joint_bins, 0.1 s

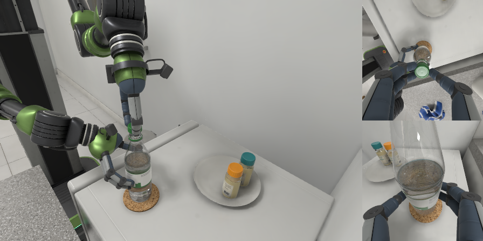R joints -17 24 67 59 -50 42, 755 58 84, 82 26 -50, 30 -95 0, 56, tips 0 -37 145, 12 36 147, -12 36 147. L joints -12 49 68 9 -78 168, 764 59 240, 0 0 -100, 91 -42 0, 23, tips 0 21 145, 12 -19 146, -12 -19 146. Torso joints 665. Camera 1099 -139 495, -59 60 -53, 69 72 5

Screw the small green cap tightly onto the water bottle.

128 128 128 128 128 128 83 128 128 128 128 128 128 128 128 128 128 127 128 128 129 128 16 128 128 128 128 128 128 128 128 128 128
